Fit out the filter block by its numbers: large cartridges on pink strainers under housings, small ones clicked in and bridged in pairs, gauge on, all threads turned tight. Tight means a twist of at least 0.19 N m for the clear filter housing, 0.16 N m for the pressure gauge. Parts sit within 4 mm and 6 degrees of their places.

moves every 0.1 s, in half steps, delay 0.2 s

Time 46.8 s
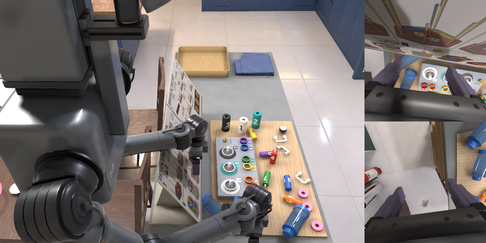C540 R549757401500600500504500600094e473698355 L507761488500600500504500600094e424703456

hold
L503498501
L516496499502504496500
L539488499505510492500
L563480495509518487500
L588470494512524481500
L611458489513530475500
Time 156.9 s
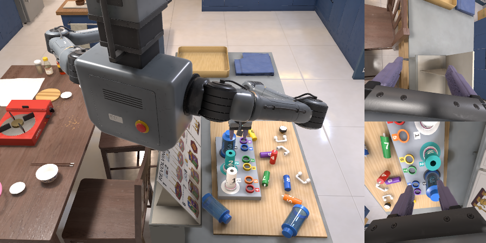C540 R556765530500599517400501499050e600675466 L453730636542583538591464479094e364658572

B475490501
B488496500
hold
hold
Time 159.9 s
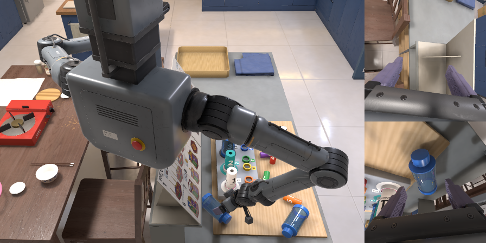C540 R535797462466586539425500434084e597677408 L452730620542583538591464479094e363658553

R489562512
R492554510
R495540508499500498477
R498522504
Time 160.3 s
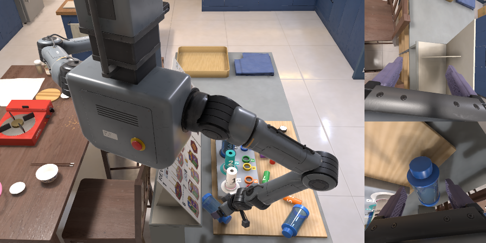C540 R533809464468587538425500434084e594687413 L452730620542583538591464479094e363658553

R498508501
hold
hold
hold
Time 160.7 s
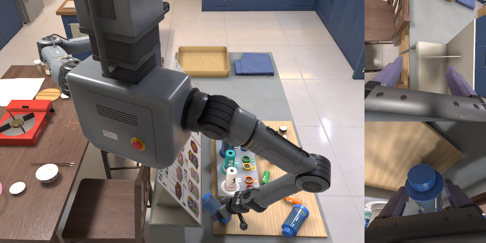C540 R532814465468587537425501434074e592692416 L452730620542583538591464479094e363658553

hold
R500500500500500500493
R500500500500500500504
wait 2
R503474501
R506446501
R527422505502498499500
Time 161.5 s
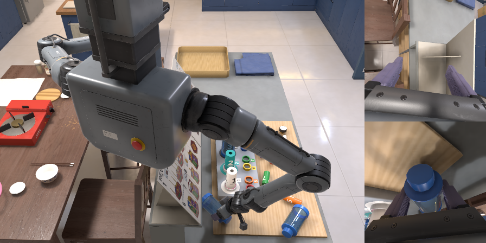C540 R532814465468587537425501434067e592692416 L452730620542583538591464479094e363658553

R544408513504492500500
R559406526511478495500
R566414536520462490500
R562422546530446483500
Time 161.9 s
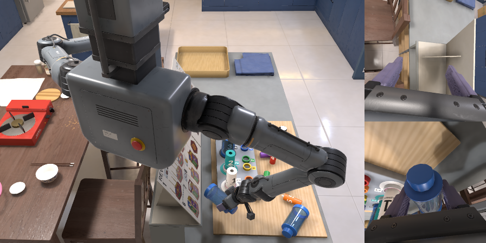C540 R539796467467587538428503431067e597679410 L452730620542583538591464479094e363658552

R554428548537436476500
R540436548542432473500
R530442543544430472500
R520448539546430471500
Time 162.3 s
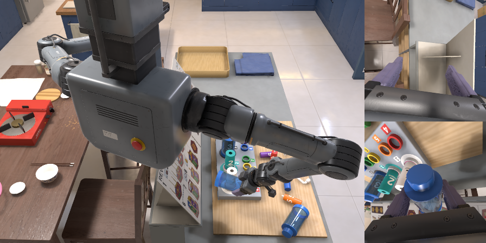C540 R552779477463582543465531411067e600664405 L452730620542583538591464479094e363658552

R515450538549432469500
R508456535550434466500
R504458533550436466500
R500458531551438465500
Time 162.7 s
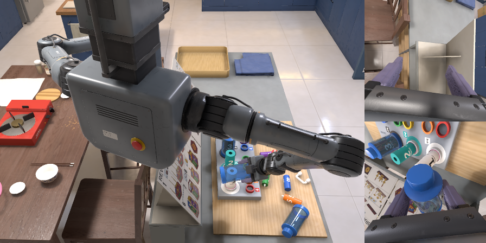C540 R556768485456575550521562425067e600659402 L452730620542583538591464479094e363658552

R497460528552440462500
R491464527554440461500
R487466527554442461500
R486468526555444460500
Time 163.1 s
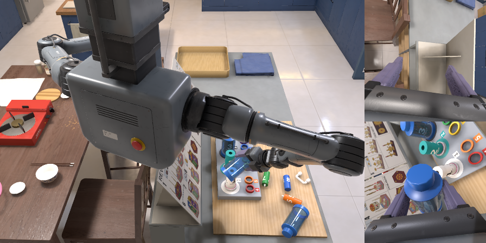C540 R555759492451568555566570473067e600657401 L452730620542583538591464479094e363658553

R482472523557446459500
R480482525557448459500
R477494524557450459500
R481512519554458461500e504522526
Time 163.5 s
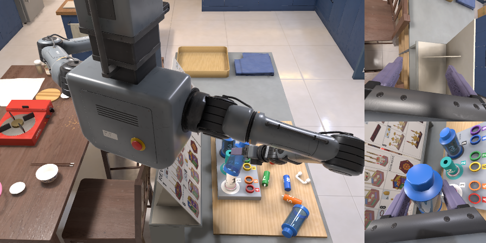C540 R552753497446559560584545531067e600657402 L452730620542583538591464479094e363658553

R484528512545466467500
R491536508528478477500
R494538502514488489500
R497524499
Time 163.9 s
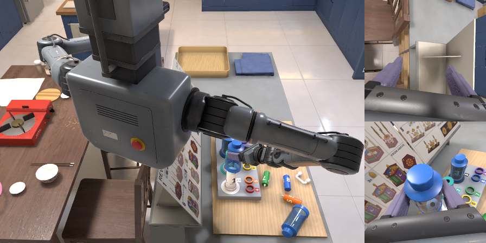C540 R548756501442551564576505565067e601662407 L452730620542583538591464479094e363658553

hold
hold
hold
hold
R500500500502500499500
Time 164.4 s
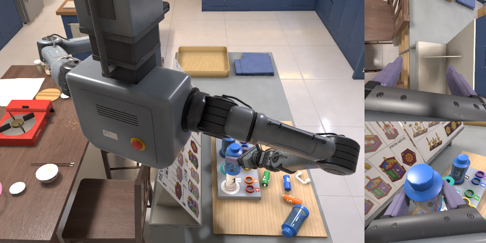C540 R547760501442550564574500567067e601666409 L452730620542583538591464479094e363658553

R501500502
hold
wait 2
R498520501
R498542501499500503500
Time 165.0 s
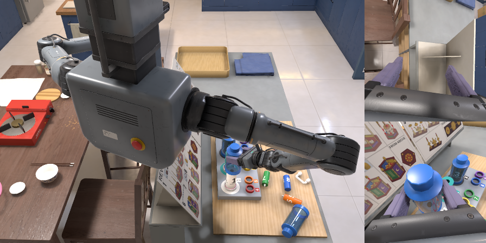C540 R547761502442550564574499567067e601666409 L452730620542583538591464479094e363658553

R496560500
R497570499
R499576498
R500572500
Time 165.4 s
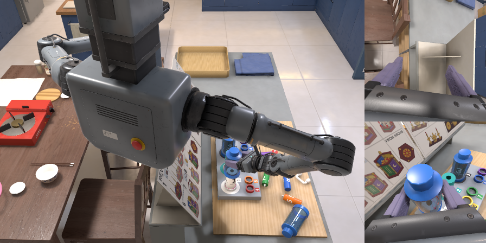C540 R547769502441549564574501567067e600671413 L452730620542583538591464479094e363658553

R500560500
R500544500e491528523
R502530499
R501518502500502500500
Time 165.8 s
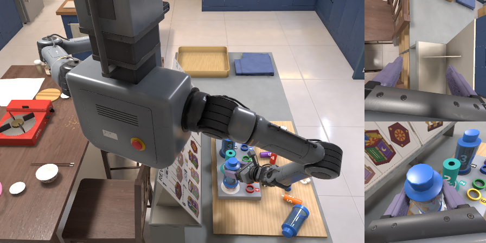C540 R547784502441549564574501567067e597682419 L452730620542583538591464479094e363658553

R500510500500514500500
R500508500502526499500
R500502500502532499500
R501500502500532500500
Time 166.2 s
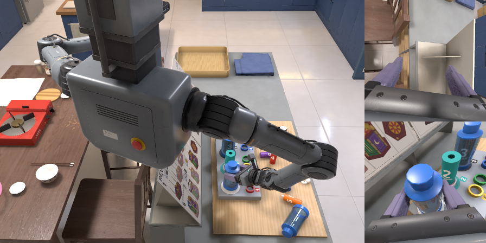C540 R547789502444550566577501564067e596685421 L452730620542583538591464479094e363658553

R501502502500532500500
R501502502500530500500
R499502503500518500500
R498502501
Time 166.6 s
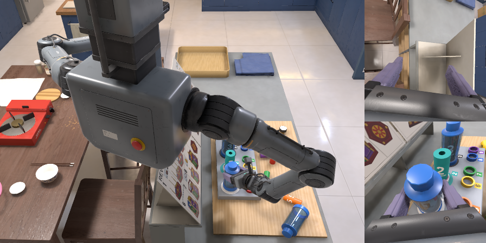C540 R547789502462549578590500544067e594688416 L452730620542583538591464479094e363658552

hold
hold
R498502501500500500511
hold
hold
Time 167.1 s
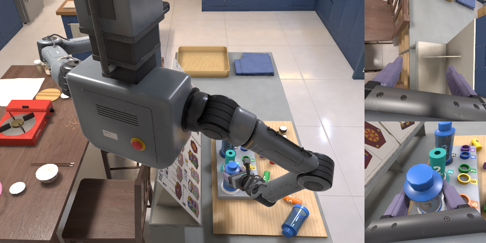C540 R547789502469549581593500536067e593689415 L452730620542583538591464479094e363658553

hold
hold
hold
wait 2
R505478490
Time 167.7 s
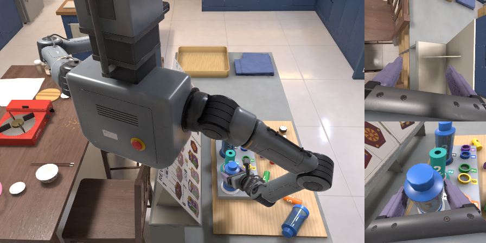C540 R547789502469549581593500536078e593690415 L452730620542583538591464479094e363658553

R511456476
R515442467498498497500
R512438466496496493500
R507454481491490482500
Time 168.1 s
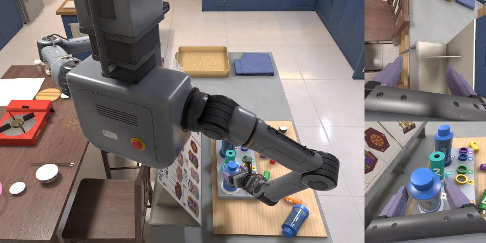C540 R549783499469550581593500536078e595685412 L452730620542583538591464479094e363658552

R501476494486484471479
R497484507481478462500
R496486512476472458500
R495488518475468457500
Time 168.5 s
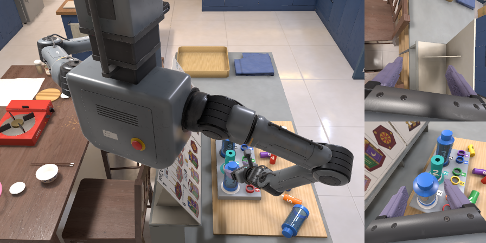C540 R550774495471561573589488545078e598673407 L452730620542583538591464479094e363658552

R491490520473466458500
R490486518471464462500
R495484515470464464500
R496482509470462467500e508508580
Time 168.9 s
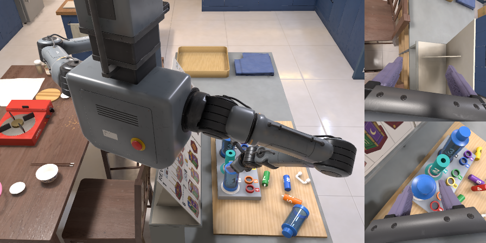C540 R548772499479582553568473568057e600670411 L452730620542583538591464479094e363658553

R495480508468458468500
R498478508466458472500
R497480507465458475500
R498492501466462479500
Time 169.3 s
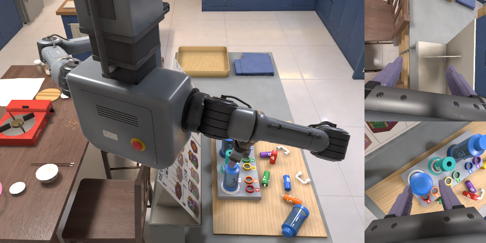C540 R547767501489595528537477590057e602671427 L452730620542583538591464479094e363658552

R501506497469466484500
R500520496477476491500
R500526496485486495500
R500518496493494497500
